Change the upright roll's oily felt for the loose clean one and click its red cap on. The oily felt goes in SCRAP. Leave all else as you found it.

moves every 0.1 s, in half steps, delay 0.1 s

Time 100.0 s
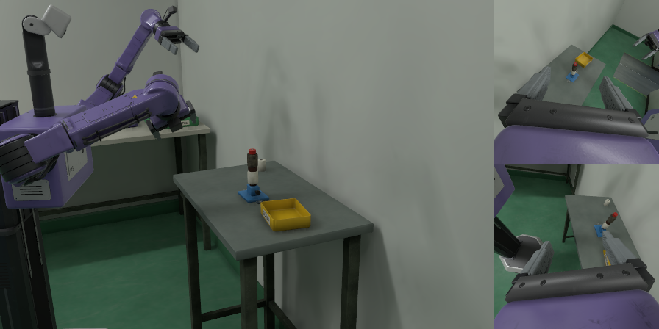C518 R448580584500555584590463524094e375576507 L444539717566547442434499425094e357579763

hold
B505500500
B518500499
B535500498
B548500496
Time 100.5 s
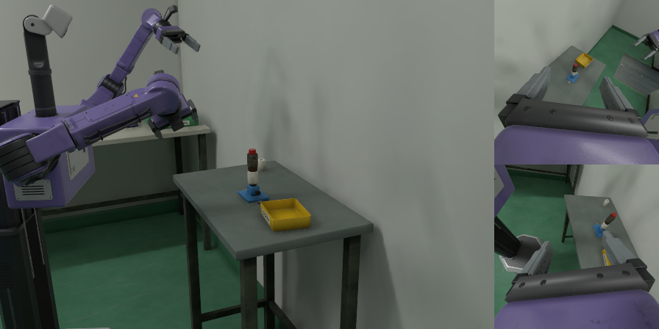C518 R451579584501555584589462524094e378577507 L446539717567546441434500425094e359579763

B554500496
B551500496
B539500497
B522500498
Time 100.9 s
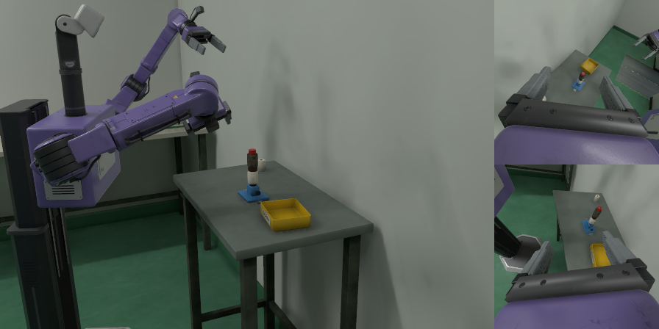C518 R474580583501555583590463523094e396576507 L471540716565547441433499425094e381579762

hold
hold
hold
hold
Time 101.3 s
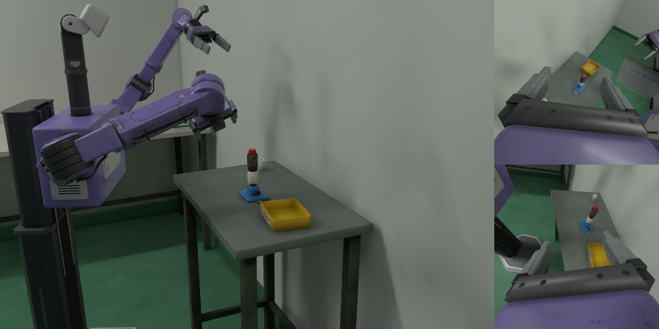C518 R475579582501555583590463523094e402576507 L473539715566547441433499426094e387579762

hold
R507506511499504502460 L508512496501498503464
R508508526499512504460 L507522492501496503500
R515518554499522508460 L514542486502492505500
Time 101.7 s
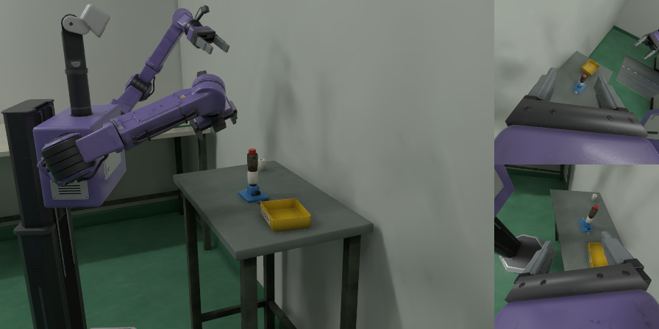C518 R476580583502555583590463522073e402576507 L474540715566547441434499425059e387579762

R525528577498534512490 L526558482504490508500
R534536595496540516500 L534576476505488510500
R539538605496546516500 L539586474507486511500
R537540609498548516500 L540594472508484513500
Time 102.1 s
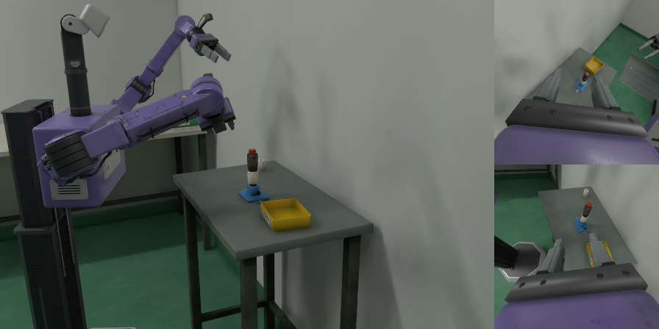C518 R480584595512557581595470507048e403575508 L477549712567551446438498422058e386581763

R537540609498548516500 L539598469508484513500
R535540608498548516500 L539600469508484513500
R538540607498548518500 L541600468508484513500
R538542607496548518500 L541600468508482513500
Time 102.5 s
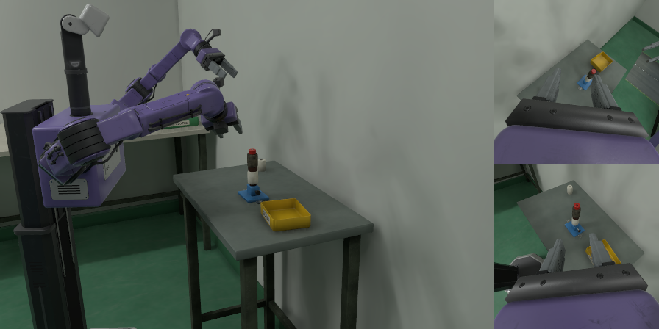C518 R486591611526560575596479483048e409570513 L484564707567558454445497417058e387583763

R538542607496548518500e540420591 L541598468508482513500
R536542606496548516500 L541598468508482513500
R536542606496550516500 L541598470508482513500
R536542606496550516500 L541598470506484513500
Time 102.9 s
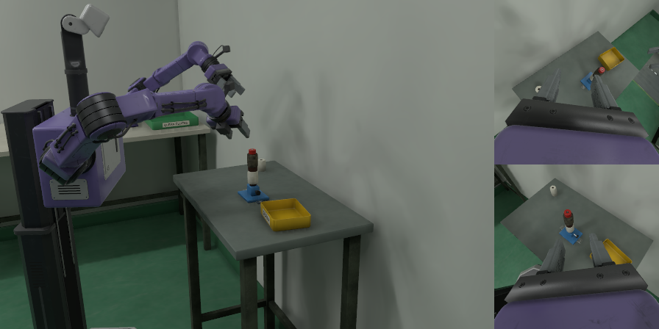C518 R492597628538565566591488460048e416558526 L490580702567565463454497411058e390583763

R537540605496550516500 L539600469506484513500
R535540604496548516500 L539600469506484513500
R535540604496548516500e511454670 L539598469508482513500
R534540601496548516500 L539598469508482513500
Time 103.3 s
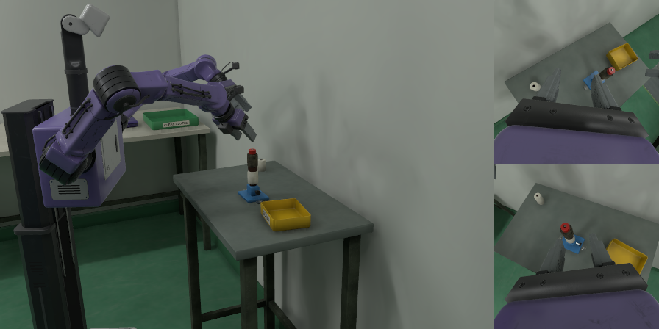C518 R497604645547571553579495438048e420547548 L497595698565571471462497408058e395581761

R533538597496546516500 L539594469509484512500
R526532582498538512500 L536588470507484511500
R518524562499528508500 L533580474507486511500
R511514536501518504500 L525566477505488508500
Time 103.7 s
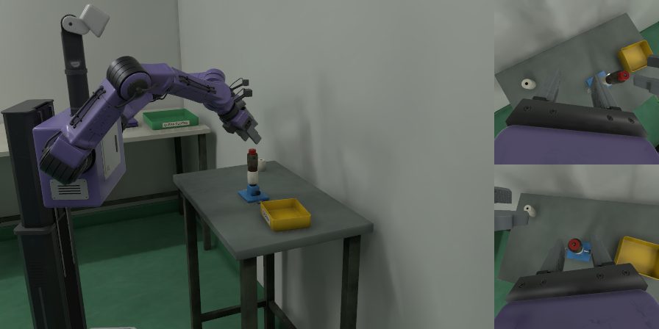C518 R502610659551576541563499422048e422544573 L503610693562576480471499404058e403578757

R505506517 L519548481504492506500
L510530489
hold
hold
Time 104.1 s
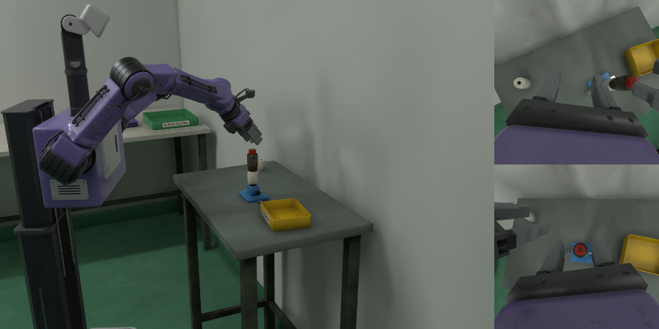C518 R503611662552576538558501419048e423545580 L506618690560578484475500403058e408576754

hold
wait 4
L501498498
hold
L501498498
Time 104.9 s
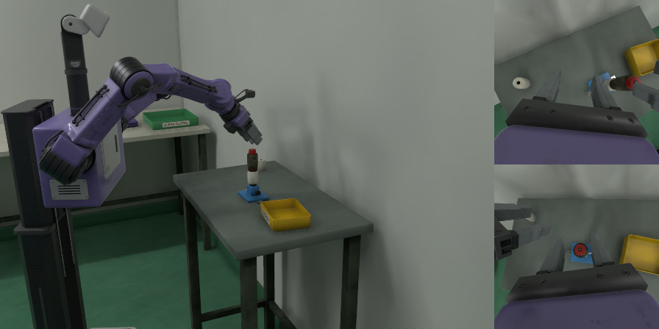C518 R503611663552576538558500419048e422545580 L506618690560578484475500403058e409576753

hold
hold
R501508498
R501518498
R503532497
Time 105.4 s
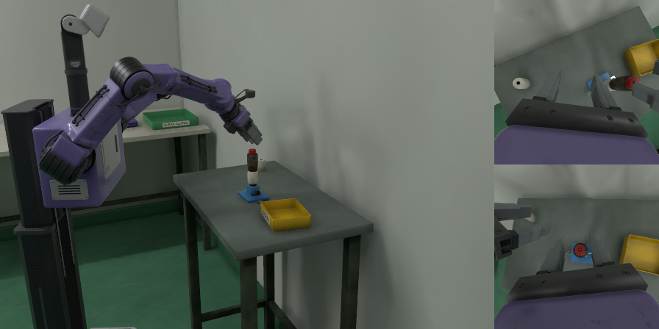C518 R503611662552576538558500419048e422545580 L506618690560578484475500403058e409576753

R503542499498500499500
R503540499
R500534500
R501520498
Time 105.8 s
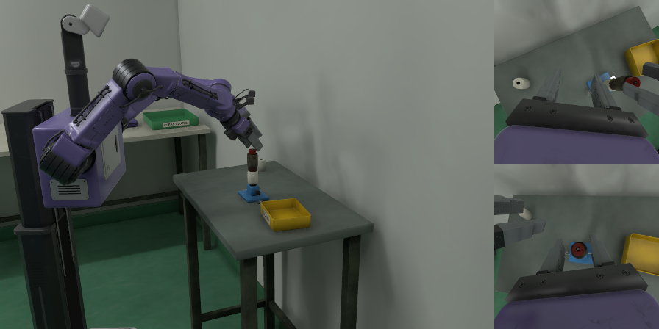C518 R503617662553576537558500419048e424547581 L506618690560578484475500403058e409576753

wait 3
R500500500500500500460
R500500500500500500460
R500500500500500500460
hold
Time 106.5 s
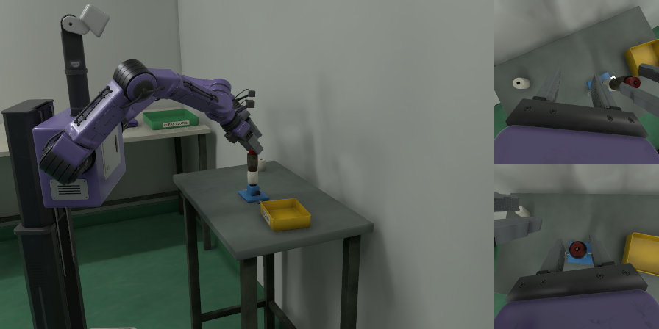C518 R504619662553577537558500419048e424547582 L506618690560578484475500403058e409576753

hold
hold
R500500500500500500460
hold
R500498500
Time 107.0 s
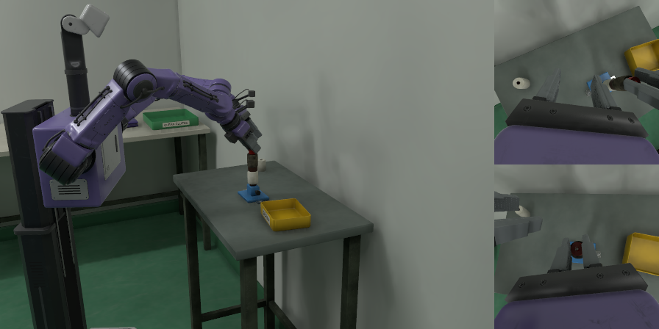C518 R503619662553577537558500419023e424547582 L506618690560578484475500403058e409576753

R500486500
R500472500 L499500497
R500450500 L493502489
R501428496e488484485 L484504473
R505426485e490486480 L470508447
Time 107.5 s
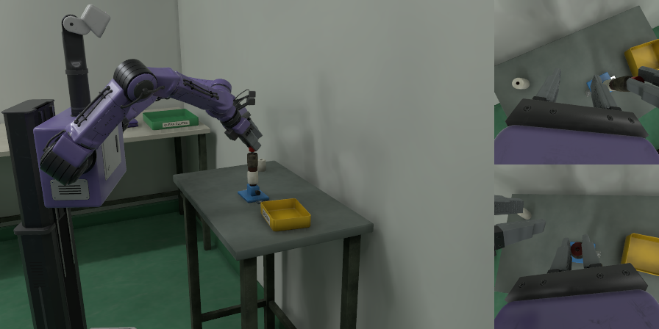C518 R504615662552577537558500419023e424547581 L506618690560578484475500403058e409576753

R516436472e495490473 L459516424501500498500
R535446445e504498455 L452522402499500497500
R553450417e512504438 L447524392
R563456397502500501500e515510429 L456526391499500497500e544484461
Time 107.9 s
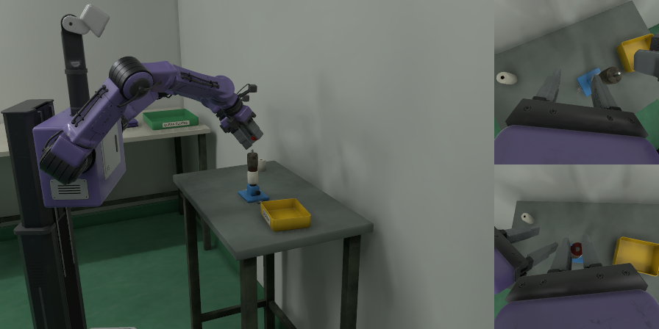C518 R507605658553577537558499419023e423545577 L500620678561578484475500403058e411574751

R568458386 L475526399499500497500
R572460383 L509526422
R572460383 L539524446
R572460383 L552520468
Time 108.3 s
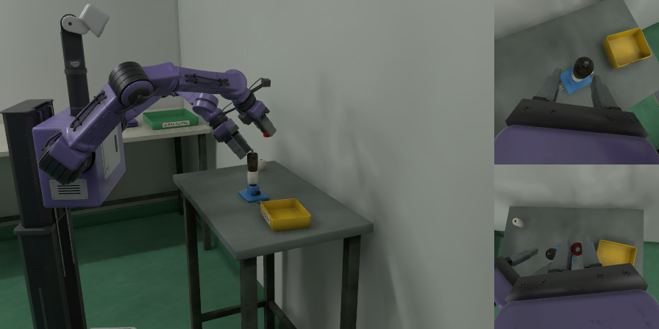C518 R517598640552576538558500419023e425547566 L497624663562577484475500403058e419572745

R571460385501500498500 L548514479
R571460385 L532508488
R571458385
R568460386
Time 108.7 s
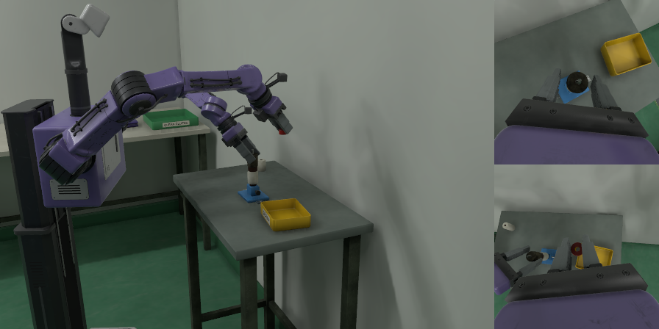C518 R528592622553576538558500419023e428551557 L503627660562577484475500403058e424572739

R566462392
R553468411
R541478434
R522486461
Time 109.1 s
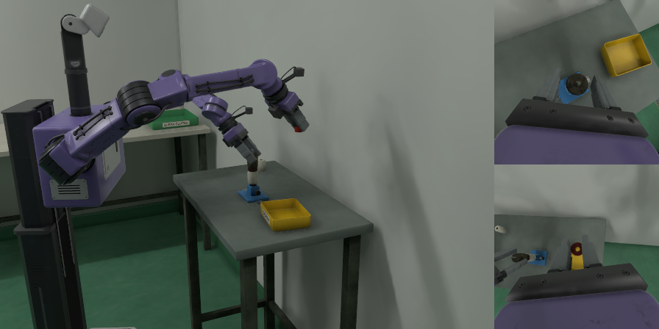C518 R538587606553576538558500419023e431557554 L504627660562577484475500403058e425572738

hold
hold
R501498498
hold
hold
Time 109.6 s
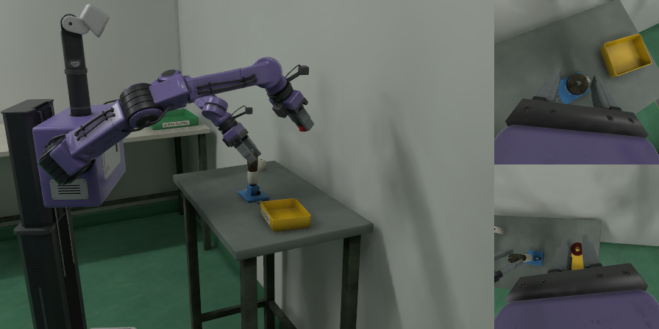C518 R540585603553576538558500419023e433558555 L504627660562577484475500403058e425572739

hold
L499500497500500500470
hold
hold
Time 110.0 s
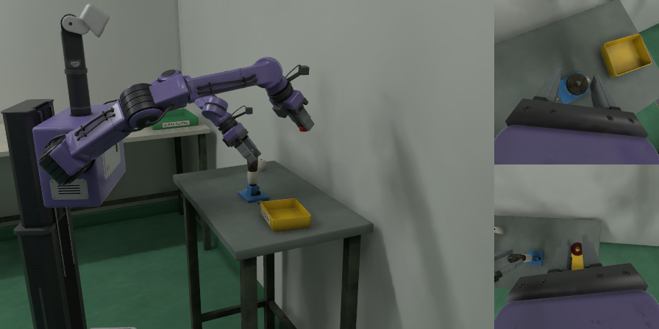C518 R540585602553576538558500419023e433559555 L504627660562577484475500403043e425572738

hold
L500498500
L500484500
R500500500 L500466500500500500490
L500440500
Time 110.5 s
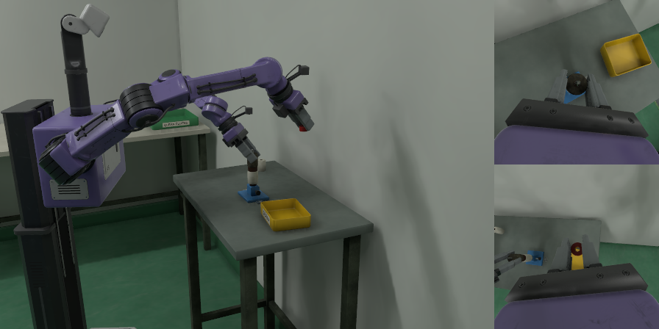C518 R540585602553576538558500419023e433559555 L504627659562577484475500403036e425572738

L498420499
L501406498
L503408492
L511438474500504500500
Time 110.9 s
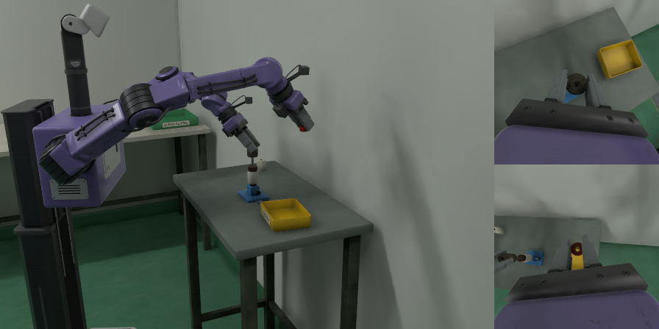C518 R540585602553576538558500419023e433559555 L504616660562577484475500403036e423568738

L521476452500506500500
L533520427500510500500
L542552407501514498500
L549570394501516498500
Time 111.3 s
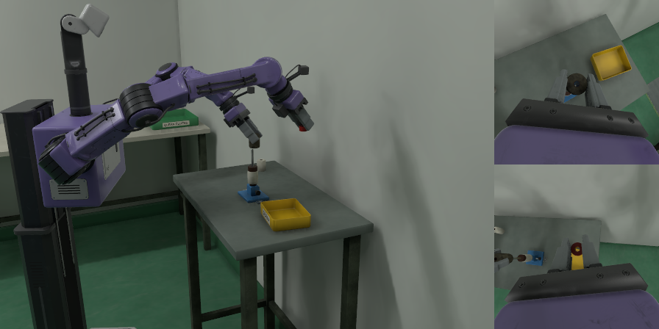C518 R540585602553576538558500419023e433559555 L506609654561577482473500404036e426565733

L551578389499516497500
L549580386499516497500
L549582386498516499500
L549582386498516499500
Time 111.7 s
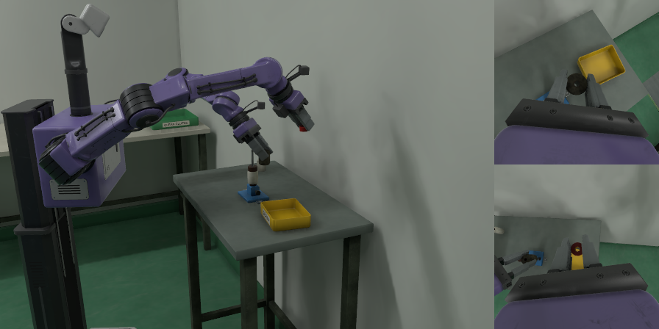C518 R540585602553576538558500419023e433559555 L514620637560577478465500406036e436570720

L549582388498516499500
L548580390499516497500
L546576395499516497500
L538562412501514498500
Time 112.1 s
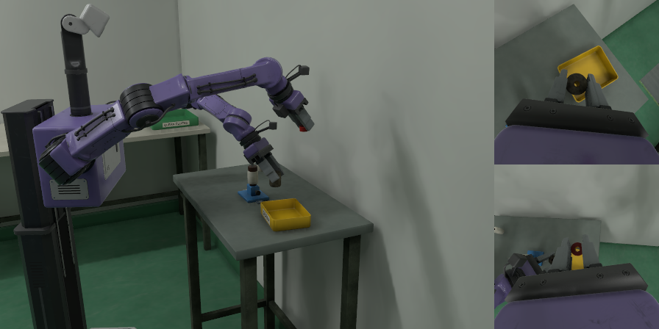C518 R540585602553576538558500419023e433559555 L522633620557577472457500410036e443578704

L528546434501510498500
L518528462
hold
hold
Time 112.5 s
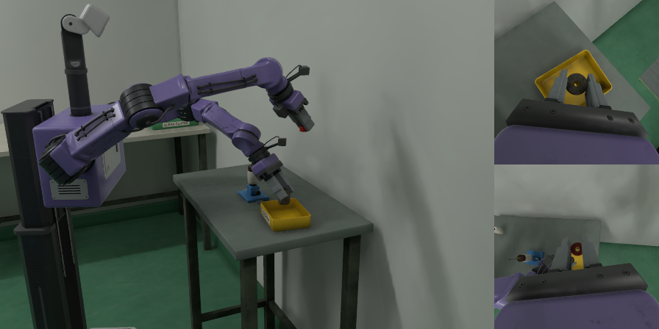C518 R540585602553576538558500419023e433559555 L527641608556577469451500413036e446586691

hold
hold
hold
L498512499
L498528499
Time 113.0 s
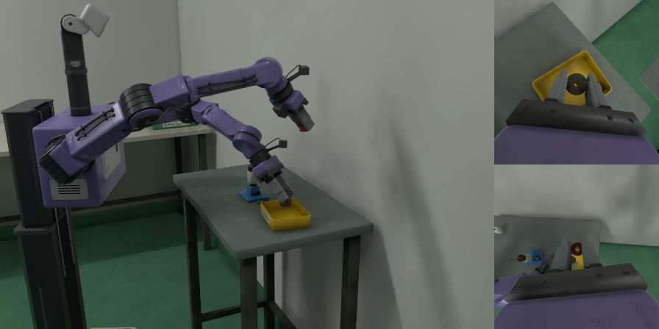C518 R540585602553576538558500419023e433559555 L528642607556577469451500413036e446587690

L498548499498502499500
L498560499
L499558502
L499546502
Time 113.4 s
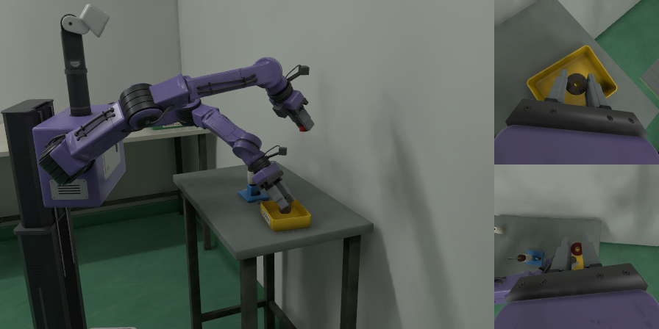C518 R540585602553576538558500419023e433559555 L527649607556576468451500413036e446590690

L499528502
L500514500500500500516
hold
hold
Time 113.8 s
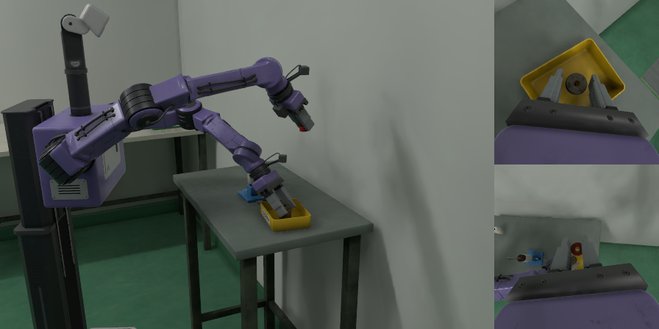C518 R540585602553576538558500419023e433559555 L527654607556576468450500413052e447593690

hold
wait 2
L498482499
L499464502
L502430507
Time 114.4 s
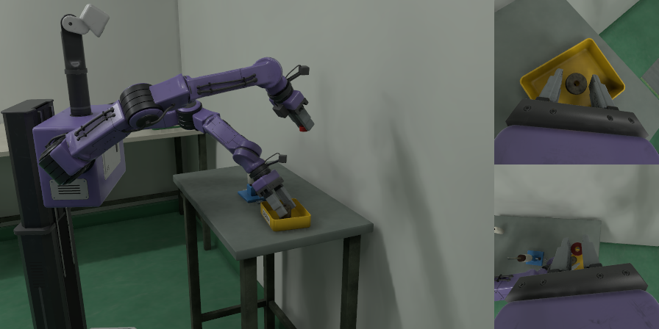C518 R540585602553576538558500419023e433559555 L527653607556576468451500413052e447593690

L506408519500498500500
L518406551500490500500
L529420585499484502500
L539438616501478503500
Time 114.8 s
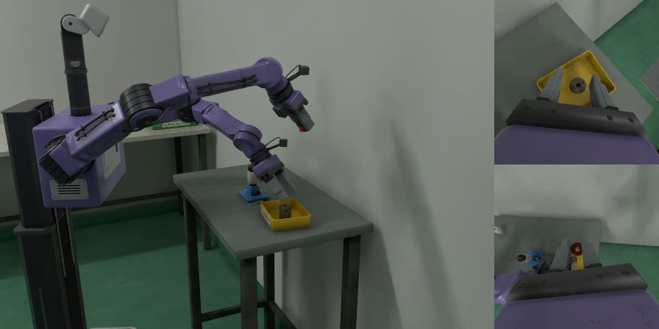C518 R540585602553576538558500419023e433559555 L529640611557576469453500412052e446587692

L540452631501476503500
L539460639501474503500
L531466643500474500506
L522474646500474500500
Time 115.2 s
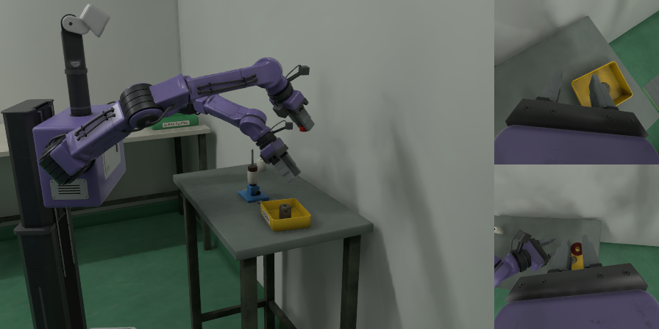C518 R540585602553576538558500419023e433559555 L535633631560577477464500407052e444582703

L510482648500474500500
L497494650501474503500
L484504650501472503500
L473514647501472503500
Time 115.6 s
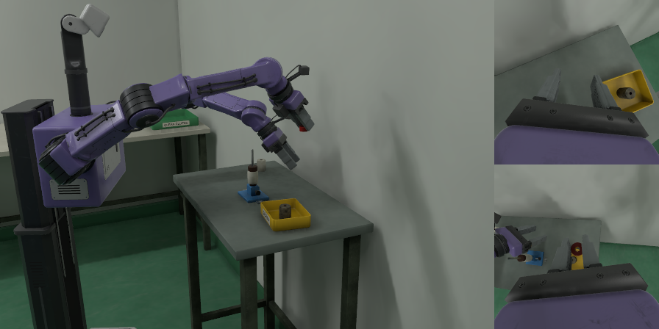C518 R540585602553576538558500419023e433559555 L537630654562577485478499403058e441579716

L463522644501474503500
L459526643501474503500
L455528643501476503500
L453528643499474502500
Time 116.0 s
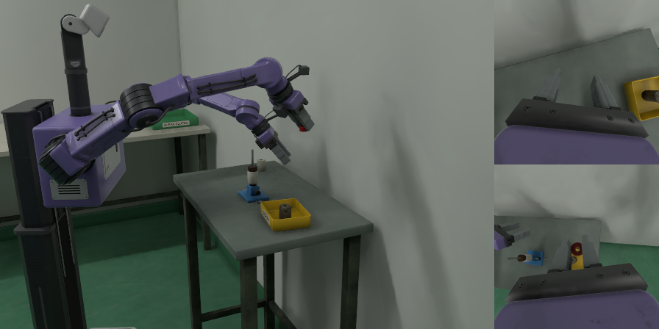C518 R540585602553576538558500419023e433559555 L531633677563578495492500400058e433578730

L453530643499474502500
L454528641499474502500
L454528641501476503500
L454528641501476503500
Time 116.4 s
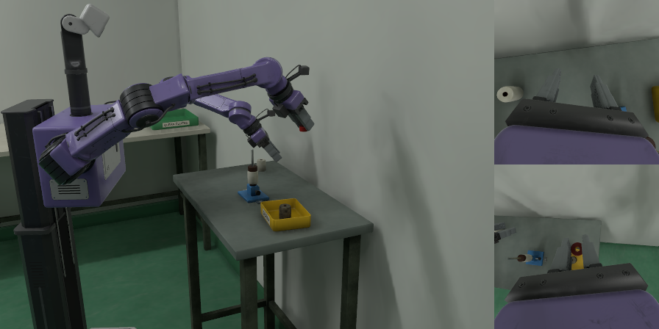C518 R540585602553576538558500419023e433559555 L524637699562578503506499400058e423580744

L454528641501476503500
L454528639502474501500
L455526632502476501500
L463522608501480503500
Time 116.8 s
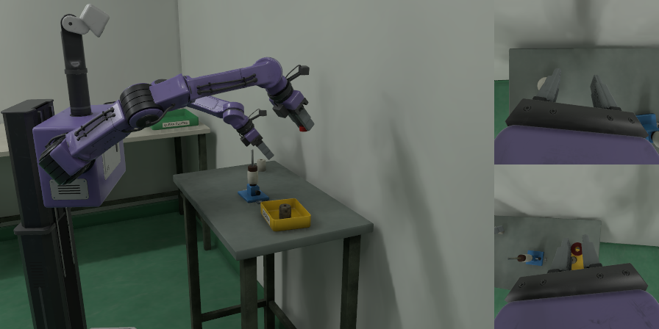C518 R540585602553576538558500419023e433559555 L517642721561578511519500402058e412583753

L473516582499484502500
L483510547
L492506523
hold
